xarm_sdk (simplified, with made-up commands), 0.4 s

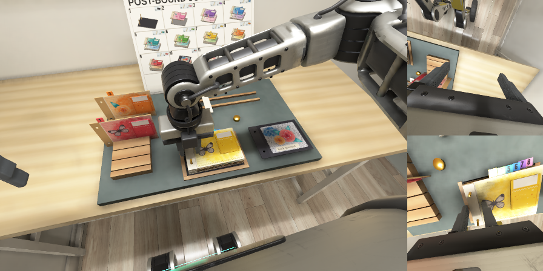R 359 -49 840, 1 0 -100, -6 -100 0, 30. L 280 270 1000, 0 0 -100, 0 100 0, 110. Base. Head -15 54. Camera 110 -19 1247, 56 -15 -81, -26 -96 0
right.set_servo_cartesian([358.5, -49.4, 840.2, 179.9, -0.4, -3.2])
right.set_gripper_position(231)
left.set_servo_cartesian([280.2, 269.8, 999.7, 179.9, 0.1, 179.9])
left.set_gripper_position(850)
base.move(0.0, 0.0, 0.0)
head.move(-15.3, 54.3)

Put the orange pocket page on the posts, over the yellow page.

right.set_servo_cartesian([363.8, -49.0, 859.4, 184.0, -0.8, 2.5])
right.set_gripper_position(154)
base.move(0.0, 0.1, 0.0)
head.move(-15.2, 54.2)
